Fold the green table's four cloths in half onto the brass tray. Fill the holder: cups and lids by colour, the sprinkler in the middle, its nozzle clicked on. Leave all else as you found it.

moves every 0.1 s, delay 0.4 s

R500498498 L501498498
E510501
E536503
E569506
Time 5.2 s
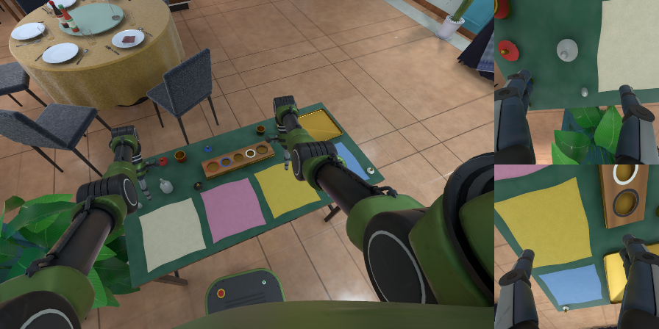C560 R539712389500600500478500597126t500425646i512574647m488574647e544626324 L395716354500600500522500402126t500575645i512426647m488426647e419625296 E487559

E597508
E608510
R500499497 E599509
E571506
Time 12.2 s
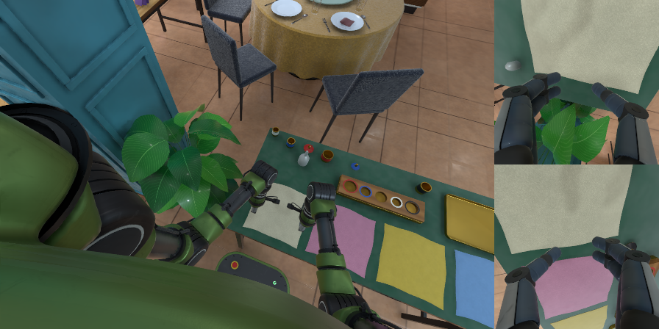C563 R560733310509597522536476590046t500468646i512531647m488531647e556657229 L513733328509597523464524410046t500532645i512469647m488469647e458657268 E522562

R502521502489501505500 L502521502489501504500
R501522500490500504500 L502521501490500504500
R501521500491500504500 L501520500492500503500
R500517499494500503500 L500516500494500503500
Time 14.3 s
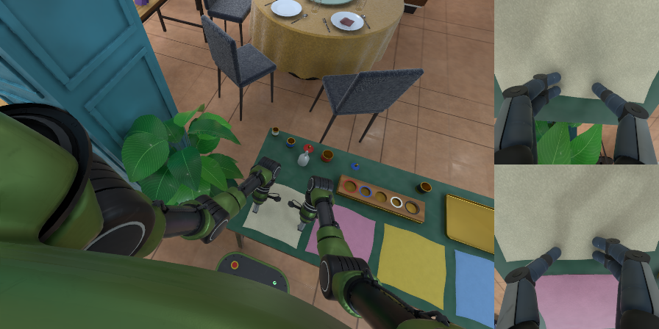C563 R560748310500600500538500593046t500468646i512531647m488531647e559653250 L514748329500600500462500407046t500532645i512469647m488469647e472652286 E522562

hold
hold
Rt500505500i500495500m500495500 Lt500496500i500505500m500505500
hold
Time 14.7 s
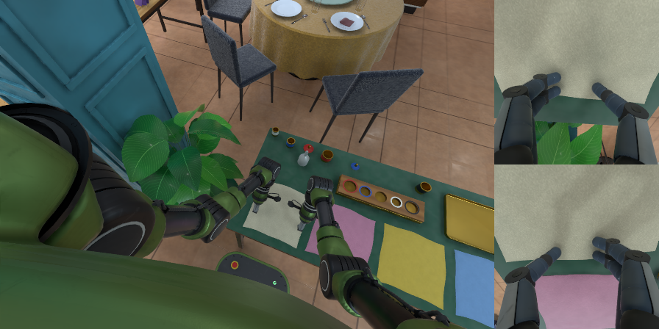C563 R561748311500600500538500593046t500468646i512531647m488531647e559653251 L514749330500600501462501407046t500532645i512469646m488469646e472652286 E522562

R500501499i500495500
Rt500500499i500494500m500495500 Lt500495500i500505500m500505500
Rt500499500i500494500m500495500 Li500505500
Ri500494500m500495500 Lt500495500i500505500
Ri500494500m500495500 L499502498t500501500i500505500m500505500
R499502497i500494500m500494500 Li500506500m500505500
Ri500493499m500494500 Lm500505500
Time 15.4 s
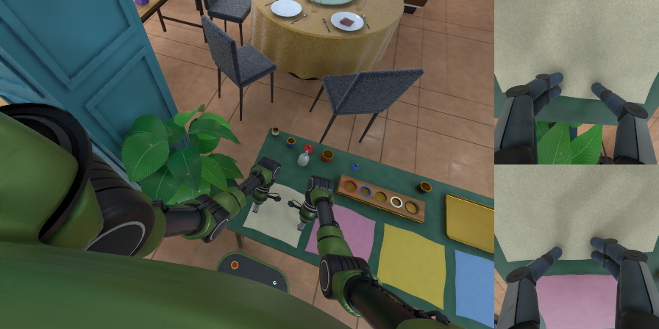C563 R561748311500600500538500593042t500469646i512528647m488529647e559653251 L514748330500600501462501407042t500531645i512473647m488470647e472652286 E522562

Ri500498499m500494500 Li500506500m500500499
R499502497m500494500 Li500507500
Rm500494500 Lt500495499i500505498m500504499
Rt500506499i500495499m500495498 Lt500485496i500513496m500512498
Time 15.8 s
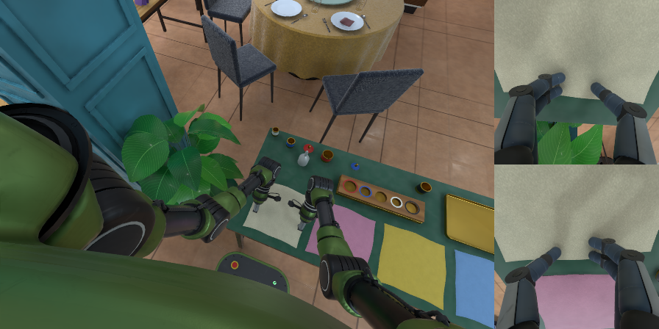C563 R561748311500600501538499593040t500468646i512526647m488524647e559653250 L514748330500600501462501407040t500530646i512475647m488471647e472652286 E522562

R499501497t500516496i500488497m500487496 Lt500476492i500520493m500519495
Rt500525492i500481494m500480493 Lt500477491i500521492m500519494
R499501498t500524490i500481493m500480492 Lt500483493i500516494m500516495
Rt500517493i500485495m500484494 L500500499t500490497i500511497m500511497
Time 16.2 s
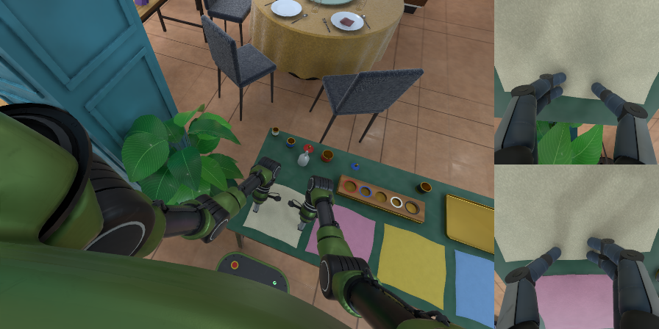C563 R561748311500600501538499593038t500468646i512524647m488522647e559653250 L514748330500600501462501407039t500530645i512476648m488472646e472652286 E522562

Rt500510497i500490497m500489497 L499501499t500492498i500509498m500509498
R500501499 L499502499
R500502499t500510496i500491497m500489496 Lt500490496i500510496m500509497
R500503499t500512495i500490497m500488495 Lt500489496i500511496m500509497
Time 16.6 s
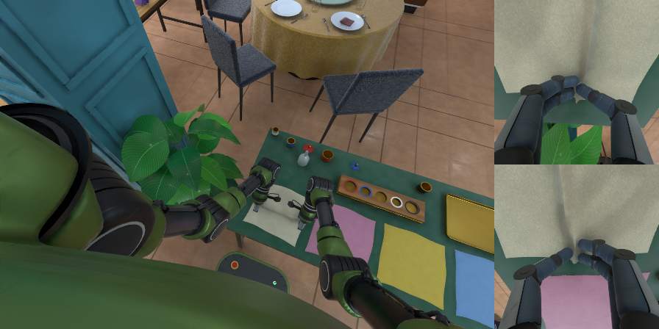C563 R560749310500600500538500593000t500490639i512507642m488505642e559653250 L514749329500600500462500407000t500507638i512495641m488492641e472652286 E522562

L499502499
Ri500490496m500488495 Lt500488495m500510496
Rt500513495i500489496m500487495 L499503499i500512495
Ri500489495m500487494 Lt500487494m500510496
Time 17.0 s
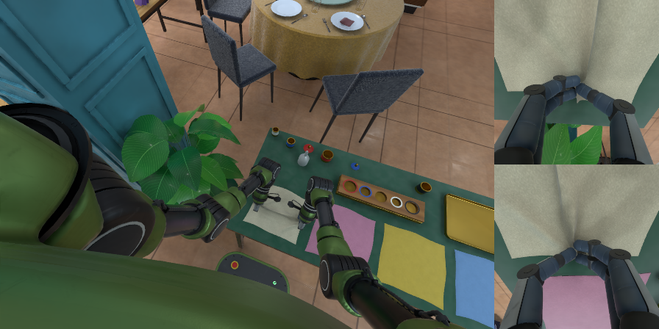C563 R560749310500600500538500593000t500491640i512504642m488504643e559653251 L514749329500600500462500407000t500507639i512497642m488494642e473652286 E522562

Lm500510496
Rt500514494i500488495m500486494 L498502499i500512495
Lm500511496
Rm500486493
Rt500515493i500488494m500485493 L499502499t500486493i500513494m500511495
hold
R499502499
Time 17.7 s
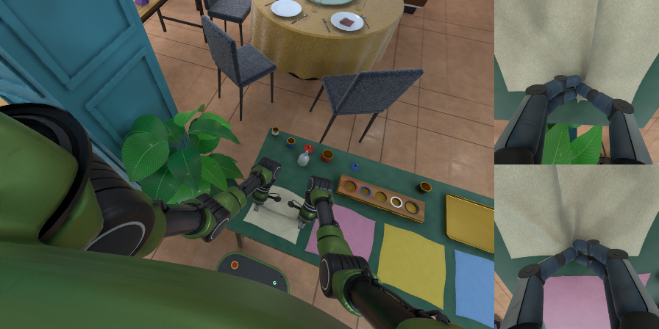C562 R561749311500600500538500593000t500491641i512504644m488503644e559653251 L514749330500600500462500407000t500507641i512497643m488495643e473652287 E522562

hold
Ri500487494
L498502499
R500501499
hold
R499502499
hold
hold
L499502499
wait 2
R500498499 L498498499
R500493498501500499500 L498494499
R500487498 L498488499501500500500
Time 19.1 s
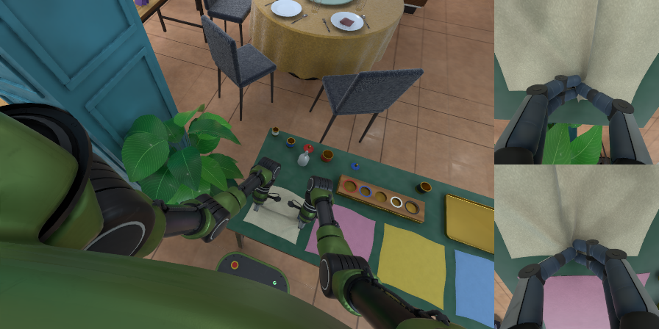C563 R560749311500600500538500593000t500491641i512503644m488502644e559653251 L514749329500600500462500407000t500508641i512498643m488495643e472652287 E522562

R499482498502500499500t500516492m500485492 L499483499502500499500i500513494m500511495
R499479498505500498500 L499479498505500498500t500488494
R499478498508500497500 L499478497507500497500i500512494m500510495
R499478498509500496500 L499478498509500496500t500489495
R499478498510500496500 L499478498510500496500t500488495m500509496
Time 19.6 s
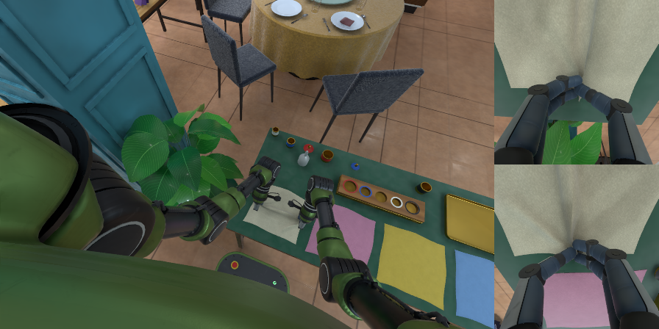C563 R560746310501600501538499593000t500491641i512503644m488502645e559653248 L514746329500600501462501407000t500505640i512500643m488496643e471653285 E522562

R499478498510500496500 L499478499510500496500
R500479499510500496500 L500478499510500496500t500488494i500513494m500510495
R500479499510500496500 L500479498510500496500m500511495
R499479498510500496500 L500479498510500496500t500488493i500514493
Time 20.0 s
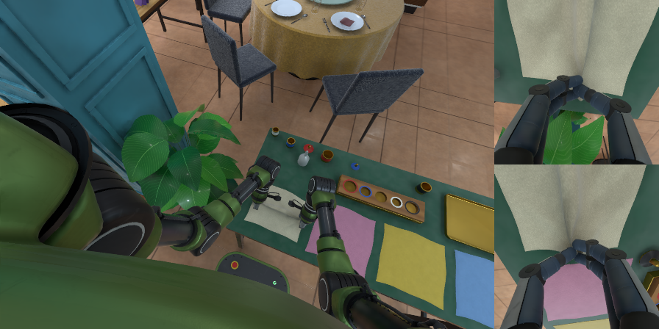C563 R560739310504600509538490592000t500491641i512503644m488502645e558655240 L514739329504600509462510408000t500503640i512500643m488498642e466655278 E522562

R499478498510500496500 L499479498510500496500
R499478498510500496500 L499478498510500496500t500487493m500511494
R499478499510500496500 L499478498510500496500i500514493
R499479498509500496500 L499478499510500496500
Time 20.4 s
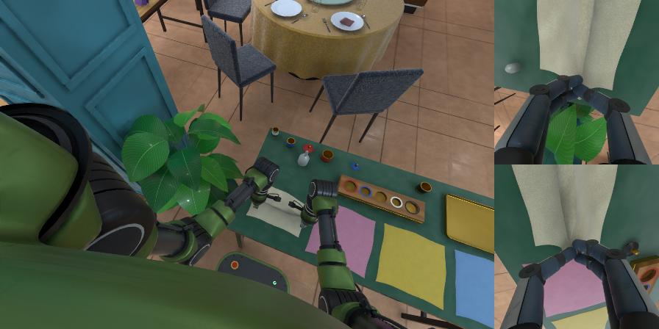C563 R561732310508597521537478590000t500491641i512503644m488502645e557657231 L514732329508598520463522410000t500503640i512500644m488498643e460657271 E522562

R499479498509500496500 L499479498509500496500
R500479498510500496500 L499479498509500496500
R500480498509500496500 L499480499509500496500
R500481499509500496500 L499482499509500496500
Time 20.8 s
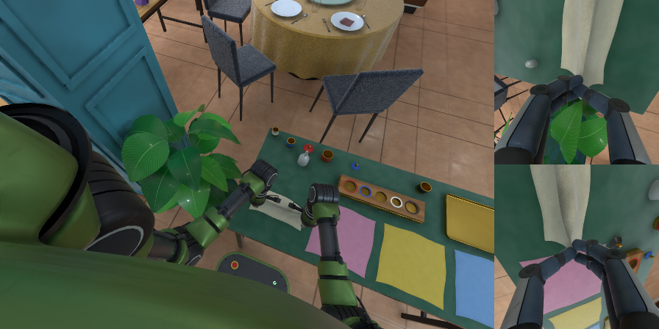C563 R560724310513594532536466587000t500491641i512502644m488502645e556657223 L514724329513594532464534413000t500503640i512501644m488499643e455657265 E522562

R499486499506500497500 L500486498507500497500m500512494
R499491499504500498500
L500496499
hold
